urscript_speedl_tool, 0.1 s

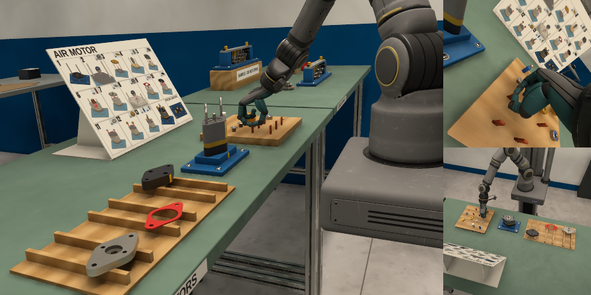R 66 277 1080, 0 100 0, -91 0 41, 0, tips 15 32 90, 16 44 92, 5 37 57. Base. Camera 306, -2 29 96, 100 5 0

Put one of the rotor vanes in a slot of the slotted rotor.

speedl(in_tool([0.000, 0.000, 0.000, 0.00, 0.00, 0.00]), a=5)
rq_move(255)
set_thumb([0.000, 0.000, 0.000])
set_index([0.000, 0.000, 0.000])
set_middle([0.000, 0.000, 0.000])
set_base([0.000, 0.000, 0.00])
